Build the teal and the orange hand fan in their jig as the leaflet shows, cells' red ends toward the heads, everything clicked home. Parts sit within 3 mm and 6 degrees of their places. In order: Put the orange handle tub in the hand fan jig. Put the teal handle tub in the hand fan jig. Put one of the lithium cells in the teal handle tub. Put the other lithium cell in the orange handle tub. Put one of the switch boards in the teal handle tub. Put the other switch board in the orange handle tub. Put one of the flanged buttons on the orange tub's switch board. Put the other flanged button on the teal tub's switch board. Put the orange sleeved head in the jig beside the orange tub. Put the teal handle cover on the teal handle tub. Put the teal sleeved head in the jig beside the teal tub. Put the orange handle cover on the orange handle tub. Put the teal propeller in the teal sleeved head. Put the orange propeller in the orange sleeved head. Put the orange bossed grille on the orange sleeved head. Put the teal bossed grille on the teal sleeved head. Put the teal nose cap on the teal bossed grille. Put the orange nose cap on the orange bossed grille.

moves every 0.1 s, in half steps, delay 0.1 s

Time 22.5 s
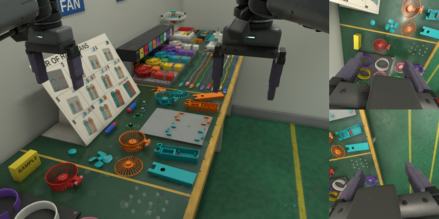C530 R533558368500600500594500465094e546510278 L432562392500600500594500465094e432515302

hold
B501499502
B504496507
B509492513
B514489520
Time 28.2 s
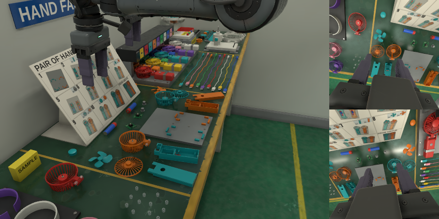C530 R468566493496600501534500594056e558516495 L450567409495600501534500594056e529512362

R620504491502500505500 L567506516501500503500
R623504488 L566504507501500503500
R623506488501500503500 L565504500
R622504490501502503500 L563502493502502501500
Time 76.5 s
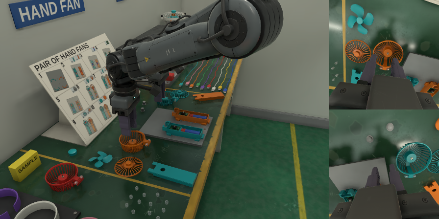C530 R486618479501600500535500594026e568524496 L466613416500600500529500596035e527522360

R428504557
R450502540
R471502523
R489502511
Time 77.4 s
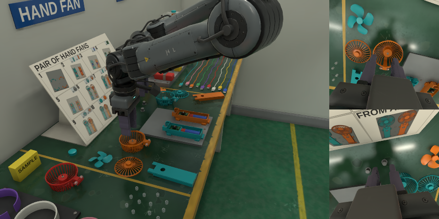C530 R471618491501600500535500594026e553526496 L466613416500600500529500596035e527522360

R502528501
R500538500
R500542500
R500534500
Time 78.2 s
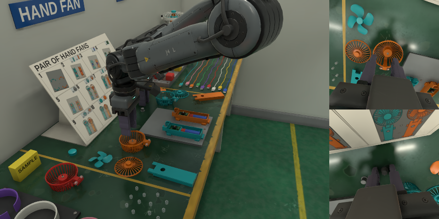C530 R472630491501600500535500594026e547525496 L466613416500600500529500596035e527522360

R500500500499500502480
hold
hold
hold
hold
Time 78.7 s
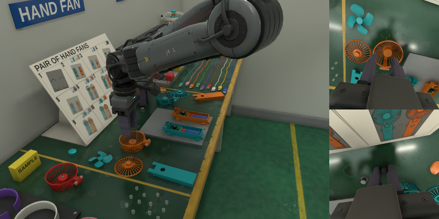C530 R472630491500600499535501594012e548526496 L466613416500600500529500596035e527522360

hold
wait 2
R500482500
R501464498
R505460498
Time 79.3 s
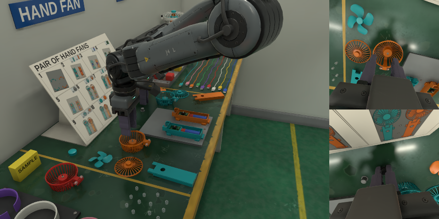C530 R472628491500600499535501594011e549526496 L466613416500600500529500596035e527522360

R509464495
R516468487
R525474480
R534482473
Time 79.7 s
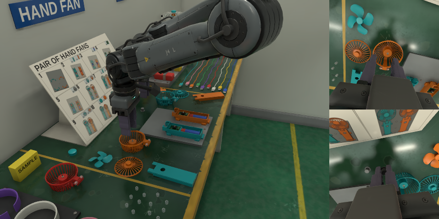C530 R474620489500600499535501594011e555526495 L466613416500600500529500596035e527522360

R542488465
R555494453e546494509
R570496442
R585498432
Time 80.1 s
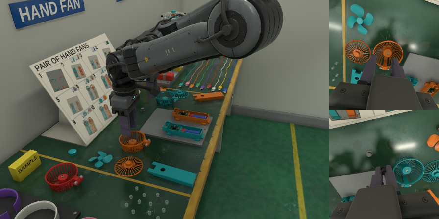C530 R483617481500600500535500594011e565525496 L466613416500600500529500596035e527522360

R590498426
R586498429
R576496438
R558498452
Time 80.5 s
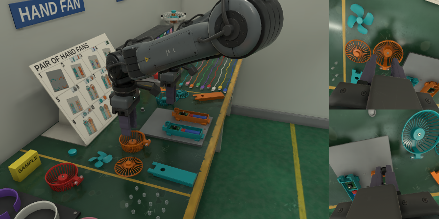C530 R502616466500600500535501594011e576522500 L466613416500600500529500596035e527522360

R539498468
R519500486
R506500496
hold
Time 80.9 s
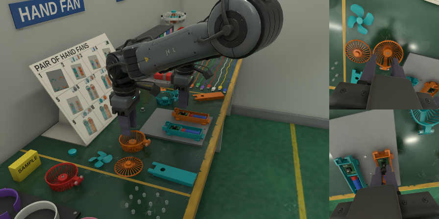C530 R511615458500600500535501594011e580520502 L466613416500600500529500596035e527522360

hold
R498512499
R498522499
R498520499
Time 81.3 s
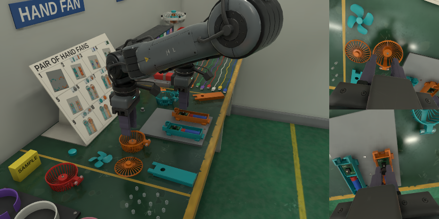C530 R511617458500600499535501594011e579521501 L466613416500600500529500596035e527522360

R500516500
R500514500
R500512500
R499514502
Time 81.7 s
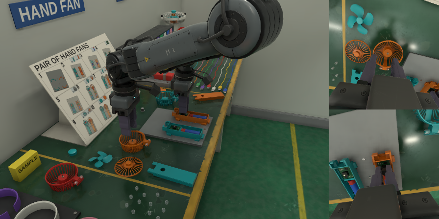C530 R511621458500600499535501594011e578521499 L466613416500600500529500596035e527522360

R501518503
R503524503
R505528504
R505528504
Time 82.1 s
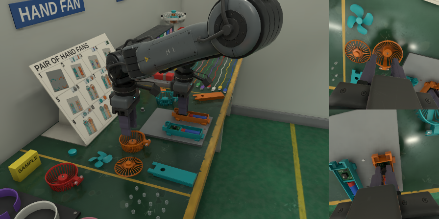C530 R511622458499600499535501594011e578521498 L466613417500600500529500596035e527522360

R505522504
R503514503
R504504501
R504502501
hold
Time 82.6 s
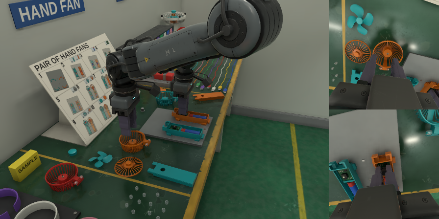C530 R511622458499600499535501594011e578521499 L466613416500600500529500596035e527522360

hold
R502502501500500500510
R502502501500500500509
hold
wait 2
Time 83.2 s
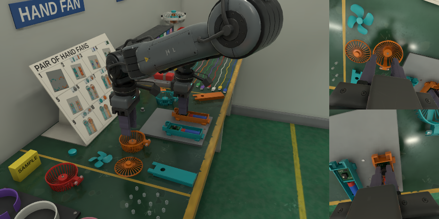C530 R511622458499600499535501594015e578521499 L466613416500600500529500596035e527522360

hold
R502500501
R501488503
R499476502
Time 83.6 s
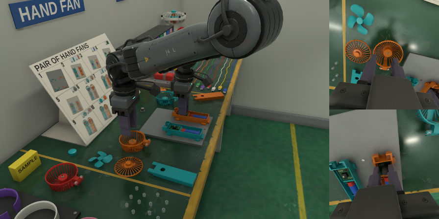C530 R511622458499600499535501594020e578521499 L466613416500600500529500596035e527522360

R492474503
R482480508
R471486514
R458490518500500500506
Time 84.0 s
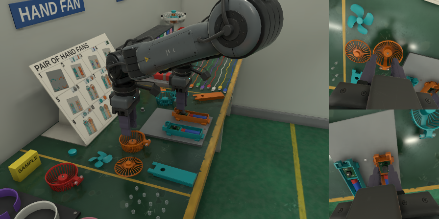C530 R508617459499600499535501594020e579521500 L466613416500600500529500596035e527522360

R444496523
R429502532
R413508541
R401510545501500498500
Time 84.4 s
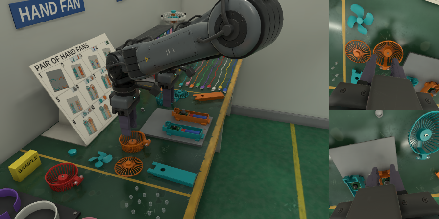C530 R495616466499600499535501594026e573523497 L466613416500600500529500596035e527522360

R401508543
R411506540
R436506531
R458504520
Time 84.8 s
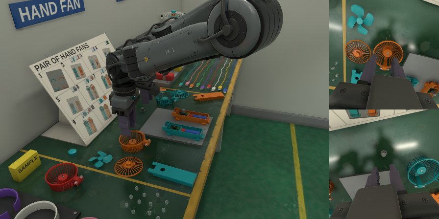C530 R475618475500600500535500594026e557526493 L466613416500600500529500596035e527522360

R481502510
R494500504
hold
hold
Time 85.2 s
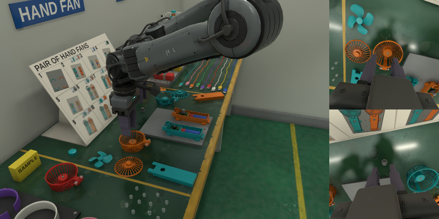C530 R471618477500600500535500594026e551526493 L466613416500600500529500596035e527522360

R500514500
R502528501
R502538501
R500542500
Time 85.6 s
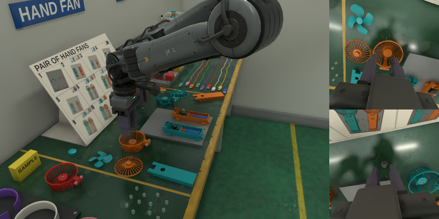C530 R471623477500600500535500594026e550526492 L466613416500600500529500596035e527522360

R501536498
R500524500
R502512501
hold
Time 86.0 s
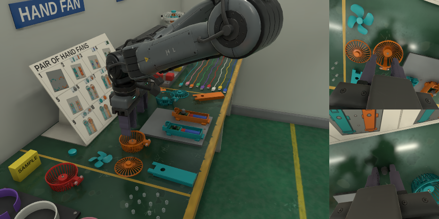C530 R471629477500600500535500594026e546525492 L466613416500600500529500596035e527522360

hold
R500500500500500500480
hold
hold
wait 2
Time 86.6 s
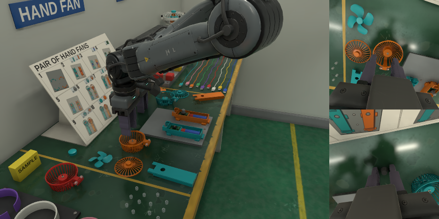C530 R471630477500600500535500594019e546525492 L466613416500600500529500596035e527522360

hold
hold
hold
R500484500
R501470498
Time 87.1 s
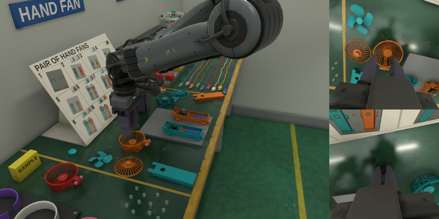C530 R471629477500600500535500594011e546525492 L466613416500600500529500596035e527522360

R509468488
R517472479
R527478463
R537484450e531500504
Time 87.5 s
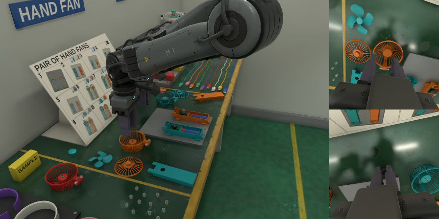C530 R474622474500600500535500594011e551526492 L466613416500600500529500596035e527522360

R550486434
R561486421
R569486407
R572486404
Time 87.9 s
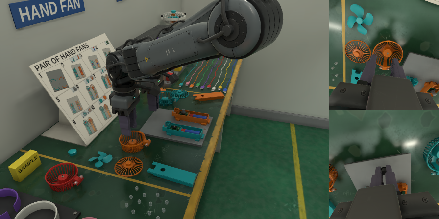C530 R485619458500600500535500594011e559525492 L466613416500600500529500596035e527522360

R568486409
R562488419
R548490437
R531494459
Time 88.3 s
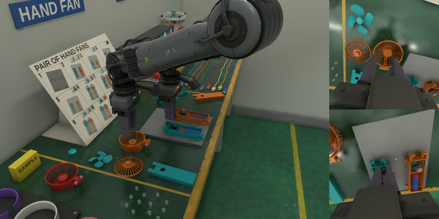C530 R500616438500600500535500594011e563525491 L466613416500600500529500596035e527522360

R513498479
R502500494
hold
hold
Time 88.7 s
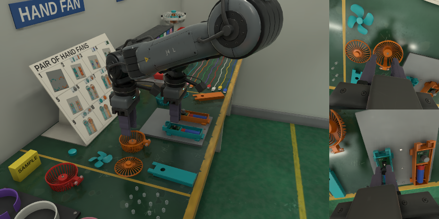C530 R502615435500600500535500594011e564525489 L466613416500600500529500596035e527522360

R499510502
R497520503
R497522501
R499518502
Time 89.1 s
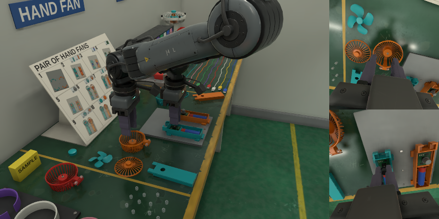C530 R502618435500600500535500594011e563525488 L466613416500600500529500596035e527522360

R499514502
R500512500
R500514500
R502518501
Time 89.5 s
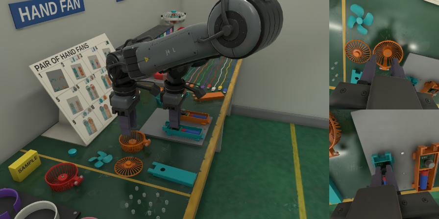C530 R502621435500600500535500594011e563525487 L466613416500600500529500596035e527522360

R503522503
R505526504
R505528504
R505522504
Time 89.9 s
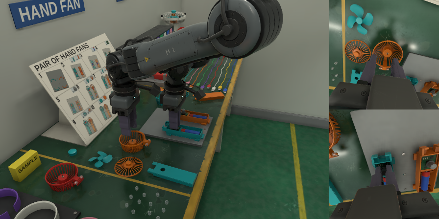C530 R502622435500600499535501594011e562525486 L466613417500600500529500596035e527522360

R505514504
R504504501
R504502501
hold
hold
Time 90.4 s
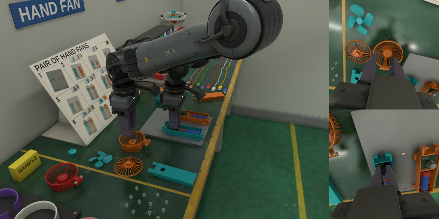C530 R502622435500600499535501594011e562525486 L466613416500600500529500596035e527522360

R503502503501500498510
R503502503501500498509
R502502501500500500500
hold
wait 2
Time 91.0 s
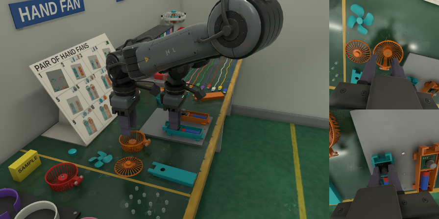C530 R502622435500600500535500594020e562525486 L466613416500600500529500596035e527522360

R499498502 L499502502
R499486502 L502514505
R499472504 L506526511
R499470514 L508532512
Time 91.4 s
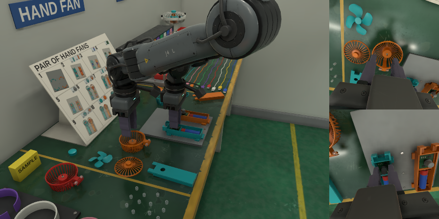C530 R502620435500600500535500594020e563525487 L466615417500600500529500596035e526522360

R499474530 L504534510
R496482552500502500500 L502538505
R495490573500502500516 L501540503
R495496595500504500500 L501536503
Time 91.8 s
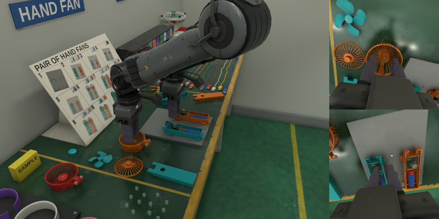C530 R501615444500600499536501593020e567524493 L467623419500600500529500596035e523523363

R492496613500506500500 L499526502500500500484
R493498622500506500500 L500514500
R492498624500506500500
R492498624500506500500e528490505
